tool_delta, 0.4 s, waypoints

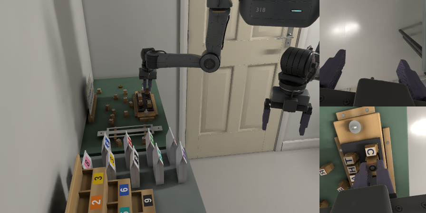R -88 699 1474, -8 99 9, 99 7 13, 17. L 360 482 725, 0 100 0, -95 0 30, 94. Base. Camera 773, -1 48 87, 100 2 0

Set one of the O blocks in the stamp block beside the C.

R495506511503506500492 L500501500500500500500 B500500500
